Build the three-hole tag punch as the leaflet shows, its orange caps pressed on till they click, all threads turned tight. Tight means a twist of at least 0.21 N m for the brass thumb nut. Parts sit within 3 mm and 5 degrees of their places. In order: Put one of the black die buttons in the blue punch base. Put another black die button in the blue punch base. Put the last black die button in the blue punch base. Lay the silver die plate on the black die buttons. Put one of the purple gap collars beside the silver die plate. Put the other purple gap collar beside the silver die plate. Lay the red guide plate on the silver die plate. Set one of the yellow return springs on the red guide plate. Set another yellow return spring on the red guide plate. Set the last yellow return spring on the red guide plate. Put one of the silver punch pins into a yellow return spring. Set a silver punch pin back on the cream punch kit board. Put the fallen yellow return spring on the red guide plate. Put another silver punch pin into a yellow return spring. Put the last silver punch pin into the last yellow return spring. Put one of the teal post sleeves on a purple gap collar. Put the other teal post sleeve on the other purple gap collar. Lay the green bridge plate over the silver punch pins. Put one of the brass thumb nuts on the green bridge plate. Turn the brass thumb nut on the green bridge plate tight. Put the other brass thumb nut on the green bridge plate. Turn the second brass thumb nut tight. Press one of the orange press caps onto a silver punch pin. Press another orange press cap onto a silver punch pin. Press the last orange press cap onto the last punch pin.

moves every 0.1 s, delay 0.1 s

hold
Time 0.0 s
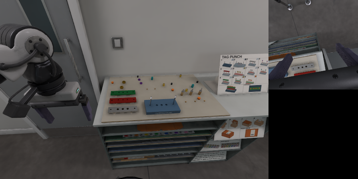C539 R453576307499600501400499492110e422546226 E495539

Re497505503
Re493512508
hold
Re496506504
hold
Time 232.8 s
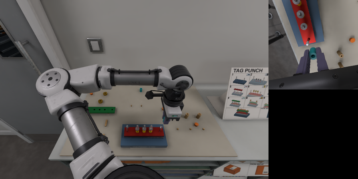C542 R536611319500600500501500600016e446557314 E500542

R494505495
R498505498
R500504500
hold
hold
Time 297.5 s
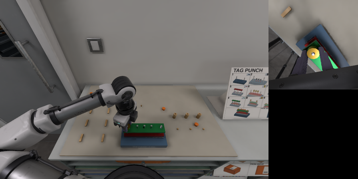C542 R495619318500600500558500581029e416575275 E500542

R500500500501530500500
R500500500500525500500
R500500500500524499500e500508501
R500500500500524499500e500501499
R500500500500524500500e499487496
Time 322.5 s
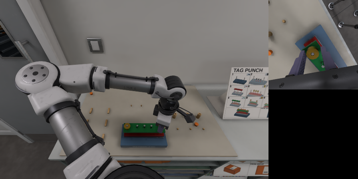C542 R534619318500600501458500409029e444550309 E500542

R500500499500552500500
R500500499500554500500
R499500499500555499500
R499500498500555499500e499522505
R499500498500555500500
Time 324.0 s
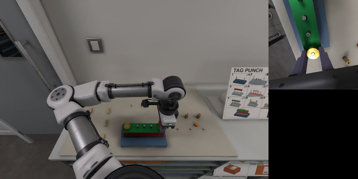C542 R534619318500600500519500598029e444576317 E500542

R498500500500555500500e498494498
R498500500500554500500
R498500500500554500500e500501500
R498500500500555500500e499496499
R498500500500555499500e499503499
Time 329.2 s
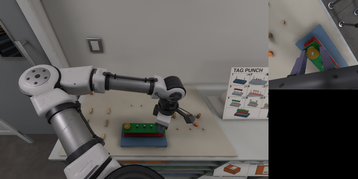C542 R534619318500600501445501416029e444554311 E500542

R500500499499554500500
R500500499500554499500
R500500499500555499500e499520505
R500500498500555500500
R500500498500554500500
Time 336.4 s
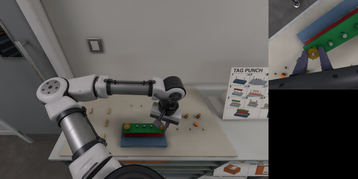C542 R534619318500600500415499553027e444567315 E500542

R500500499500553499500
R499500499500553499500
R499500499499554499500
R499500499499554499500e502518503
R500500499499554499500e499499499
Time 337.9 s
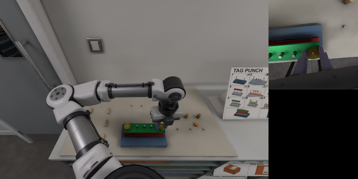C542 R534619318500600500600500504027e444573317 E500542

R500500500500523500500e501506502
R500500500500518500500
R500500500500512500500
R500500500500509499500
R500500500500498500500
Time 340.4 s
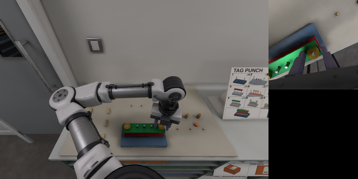C542 R534618318500600500596500472040e445573317 E500542

R511485504500490500500e511483506
R519490507500482500500
R526497508500475500500
R532504509500469501500
R535510510500467501500e533486518
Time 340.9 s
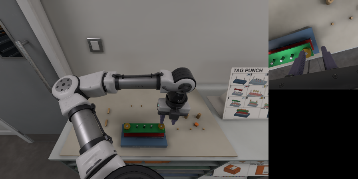C542 R544613321500600500600500503040e456565324 E500542

R535513510500466500500e533486515
R535514511500465500500
R536514511501465500500
R536515511501466500500e535497513
R536515510501466500500e535496511
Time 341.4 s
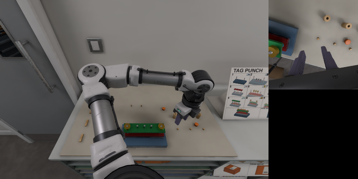C542 R563620326499600500579501561040e475560331 E500542

R535515510501466500500e535499510
R535515511501466500500e535499508
R535515511500466500500e535501507
R533515510500469500500e532502505
R528516508501473500500
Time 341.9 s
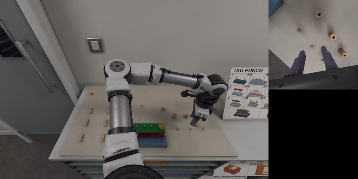C542 R582628332499600499528501596040e494560336 E500542

R520515506501480500500
R513514504501487499500
R507511502500493499500
R502507500
R500503500
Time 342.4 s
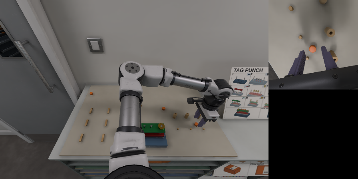C542 R590634334500600500501500600040e501563337 E500542

hold
hold
R500503499
R501506498
R501510498
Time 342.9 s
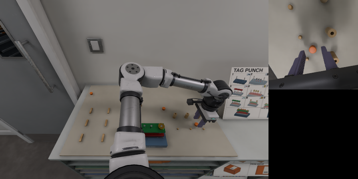C542 R590636334500600500501500600040e501564337 E500542

R501512498
R500512499
R500509500
hold
hold
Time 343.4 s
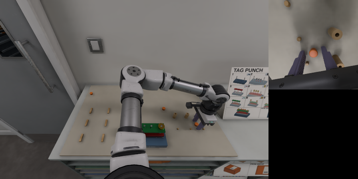C542 R590641333500600500501500600040e501567337 E500542

R500500500500500500460
hold
hold
hold
hold
hold
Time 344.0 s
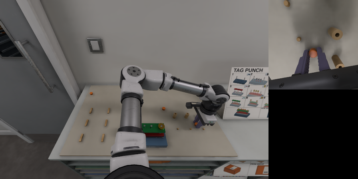C542 R590641333500600500501500600020e501567337 E500542

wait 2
R499495500e500493499
R497489499
R489482497
R480478496
R470475494
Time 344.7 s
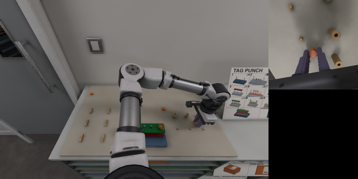C542 R587636332500600500501500600020e496563336 E500542

R462475491e461482490
R455476489e455481486
R453478489e452485484
R452479489e451488481
R452479489500500500500e451489477
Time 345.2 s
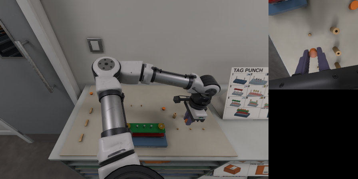C542 R565623328500600500501500600020e472554329 E500542

R452479488e451491473
R451480488e452494470
R451482489e452498467
R451485489e453502464
R455490489e458505464
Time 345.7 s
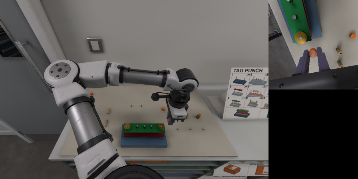C542 R539613322500600501501499600020e446552312 E500542

R461495491e464507467
R471501493e475508475
R481505496e484507484
R491506498
R497506499
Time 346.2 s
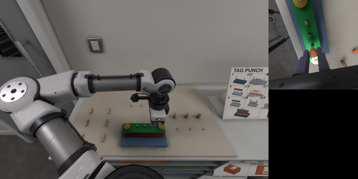C542 R523613318500600500501500600020e434556301 E500542

R500504500
hold
hold
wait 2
R501501500
R501503500
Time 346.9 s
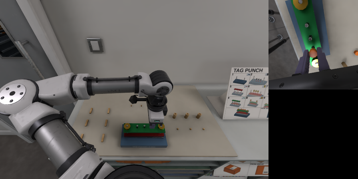C542 R523614318500600500501500600020e434556301 E500542

R500504500
R500504500
R500504500
R500504500
R500504500
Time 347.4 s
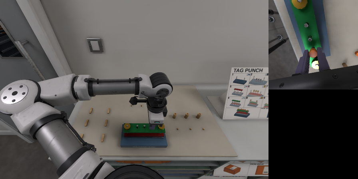C542 R523616318500600500501500600020e434557301 E500542

R500503500
R500502500
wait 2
R500503500
R500505500
R500507499
R500509500
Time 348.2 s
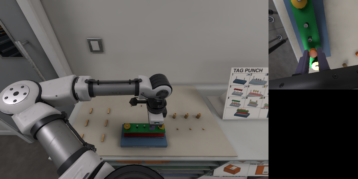C542 R523617318500600501501499600019e434558302 E500542

hold
hold
R500503500
R500499500
R500498500
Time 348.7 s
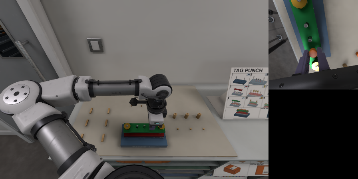C542 R523617318500600500501500600019e434558302 E500542

hold
hold
R500500500
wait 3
R500500500500500500511
hold
hold
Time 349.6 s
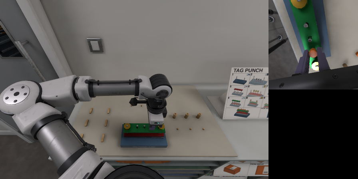C542 R523617318500600500501500600028e434558302 E500542

hold
hold
hold
R500494500
R501488501500500500510
R503484506
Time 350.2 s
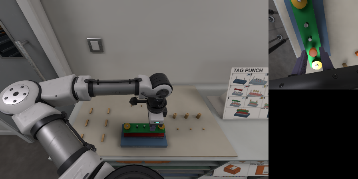C542 R523615318500600500501500600031e434557302 E500542

R507485512
R513492521
R518501529e520497521
R521512535e524501525
R523519539e525507527
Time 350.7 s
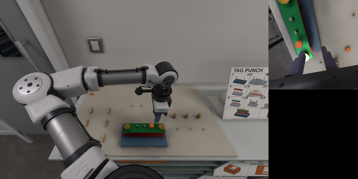C542 R531612330500600500501500600041e442555310 E500542

R525522540e527511528
R525523540e527511526
R524523539
R524524539
R522524536
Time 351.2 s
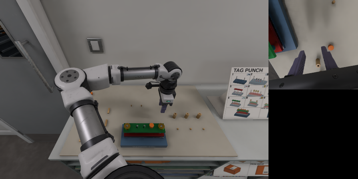C542 R544624351500600500501500600041e457562324 E500542

R519523530e523514516
R514520521e517510511
R508517514e511509507
R504513507e504506503
R501508502
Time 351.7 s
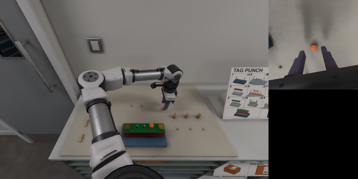C542 R550634362500600500501500600041e466568329 E500542

R500503500
hold
hold
R500503500
R500507499
R500511499
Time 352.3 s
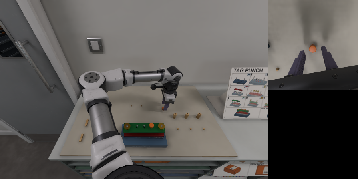C542 R550636361500600500501500600041e466569330 E500542

R500513499
R500512500
R500509500
R500505500
hold
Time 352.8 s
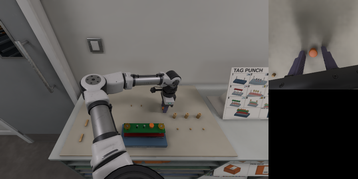C542 R550641361500600500501500600041e466572330 E500542

hold
R500500500500500500460
hold
hold
hold
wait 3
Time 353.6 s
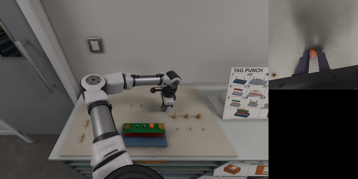C542 R550641361500600500501500600020e466572330 E500542

hold
R500495499
R498489497
R493481492e491488494
R488476486e485484490
R482472478e478482485
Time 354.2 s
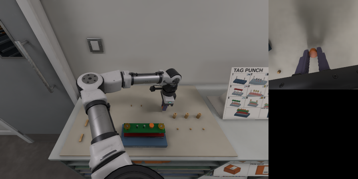C542 R548634358500600501501499600020e462567328 E500542

R476472470499500500500e472482480
R472473466
R471474464
R471475463
R470475463e468487468
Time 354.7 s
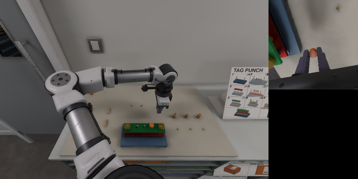C542 R533620340500600501501499600020e446560315 E500542

R470476463e469489466
R470479463e470492464
R472486465e473496465
R476493470e475500468
R482500478
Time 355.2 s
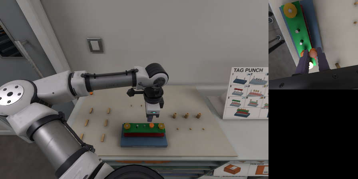C542 R518611322500600500501500600020e431556297 E500542

R489505485
R495507493
R498506498
hold
hold
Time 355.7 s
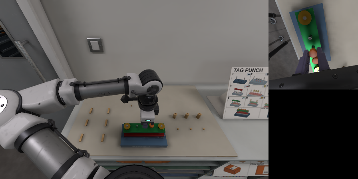C542 R515614318500600500501500600020e428558293 E500542

R500500500
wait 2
R500501500
R500502500
R500503500
R500504500
R500505500
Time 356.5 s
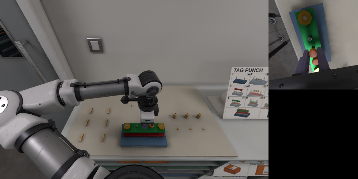C542 R515615318500600500501500600020e428559293 E500542

R500505500
R500505500
R500504499
R501503500
hold
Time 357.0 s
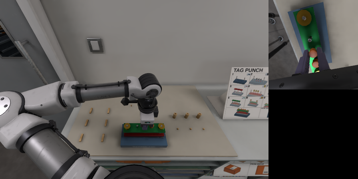C542 R515617318500600500501500600020e428560294 E500542

R500501500500500499500
hold
hold
R500503500
R500505500
R500507500
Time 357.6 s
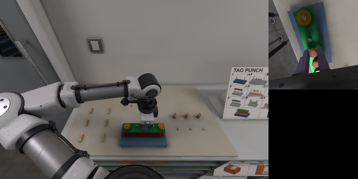C542 R515617318501600500501500600020e427560293 E500542

R500509500
hold
hold
R500503500
R500499500
R500498500e501495499
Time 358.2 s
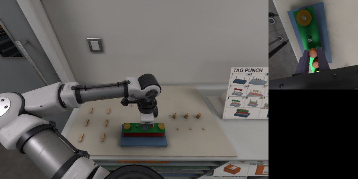C542 R515617318500600500501500600020e427560293 E500542

hold
hold
hold
R500498500500500500511
hold
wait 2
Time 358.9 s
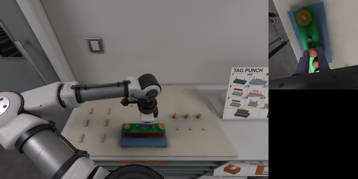C542 R515617318500600500501500600020e427559293 E500542

hold
hold
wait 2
R500496500
R498490501500500500510
R492487506
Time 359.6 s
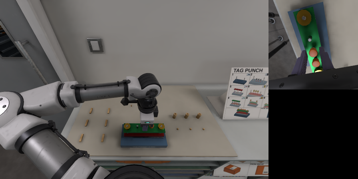C542 R515615318500600500501500600031e427559293 E500542

R485488513
R477493522
R469499528
R463505532e490512484
R461509534e491510485
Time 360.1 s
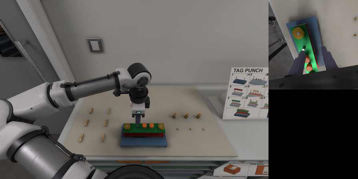C542 R503612328501600500501500600041e423563286 E500542

R460510535
R460510536
R460511536
R460511536e499508500
R460511536e500507502
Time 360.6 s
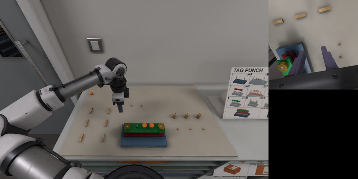C542 R482617347501600499501501600041e420569282 E500542

R460510535e501506504
R460511535e502507507
R460510536e504506511
R460511537e505507513
R461511536e506506514
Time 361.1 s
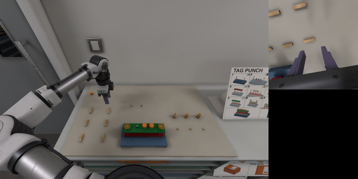C542 R461622366501600499501501600041e421573286 E500542

R461510536e508504517
R460510536
R460510537501501501500
R461511536
R465512533
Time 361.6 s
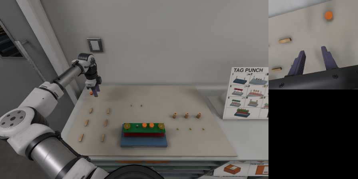C542 R440627385501600499502501600041e427576297 E500542

R469512529
R477512522
R486512515e511501515
R494510508e505501506
R498506503500500501500
